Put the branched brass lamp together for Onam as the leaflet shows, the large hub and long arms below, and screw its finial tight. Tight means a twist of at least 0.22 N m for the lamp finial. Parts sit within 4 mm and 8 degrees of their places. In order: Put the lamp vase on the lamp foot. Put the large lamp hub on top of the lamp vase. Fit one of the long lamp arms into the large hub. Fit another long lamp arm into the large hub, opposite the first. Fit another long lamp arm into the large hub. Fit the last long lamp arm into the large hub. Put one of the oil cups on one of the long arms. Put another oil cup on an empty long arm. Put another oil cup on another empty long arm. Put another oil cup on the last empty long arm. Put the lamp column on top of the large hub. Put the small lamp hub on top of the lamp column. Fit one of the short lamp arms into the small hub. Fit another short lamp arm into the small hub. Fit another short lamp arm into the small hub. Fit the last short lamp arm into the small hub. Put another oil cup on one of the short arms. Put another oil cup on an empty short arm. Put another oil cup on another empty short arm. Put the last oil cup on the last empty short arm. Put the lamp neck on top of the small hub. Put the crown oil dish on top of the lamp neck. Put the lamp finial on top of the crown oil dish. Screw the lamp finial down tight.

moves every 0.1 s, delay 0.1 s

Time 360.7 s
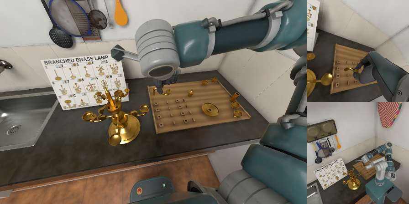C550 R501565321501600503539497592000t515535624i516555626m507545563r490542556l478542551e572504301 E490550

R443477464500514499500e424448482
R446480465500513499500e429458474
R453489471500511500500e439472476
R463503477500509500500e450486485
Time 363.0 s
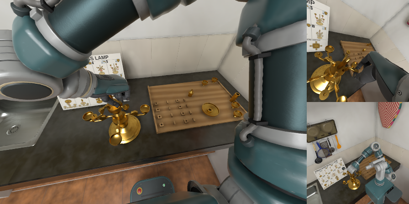C550 R470567307503600503561496579000t515535624i516555626m507545563r490542556l478542551e528488294 E490550

R498508499
R500506499
R501504499
R502503500
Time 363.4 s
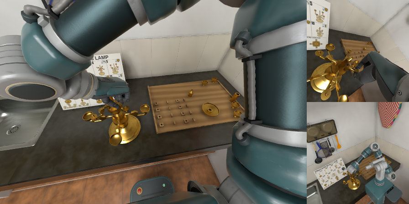C550 R470570307503600501561498579000t515535624i516555626m507545563r490542556l478542551e528490295 E490550

R501503500
R501503500
R499503499
R498503499t504516494r500501500
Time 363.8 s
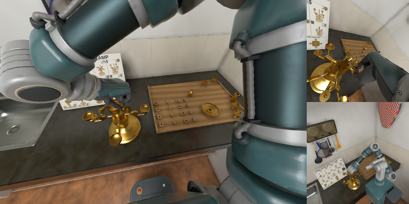C550 R470571308503600501561498579000t515535624i516555626m507545563r490542556l478542551e528490295 E490550

hold
hold
hold
R499503499
